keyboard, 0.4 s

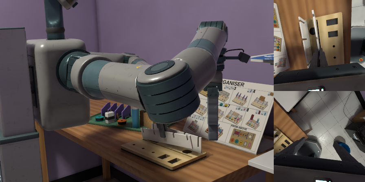R 200 298 909, 0 100 0, -19 0 -98, 128. L 96 467 1366, 19 98 2, -75 15 -64, 5. Base. Camera 1269, -1 20 98, 100 4 0

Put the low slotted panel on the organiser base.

L> a2 f6 j1 x5
